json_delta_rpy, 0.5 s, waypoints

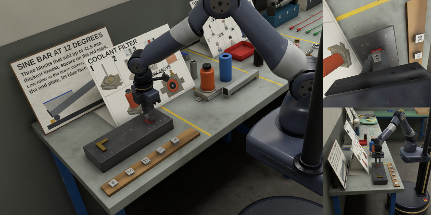R 479 323 70, 0 0 -100, -100 0 0, 23. Base. Camera -366 861 787, 67 -48 -57, -64 -76 -12

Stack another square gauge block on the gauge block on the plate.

{"arm": {"position": {"x": -0.2, "y": 0.5, "z": -1.8}, "grip": 0.40}, "base": {"forward": 0.1, "left": -0.1, "turn_left": 0.0}}
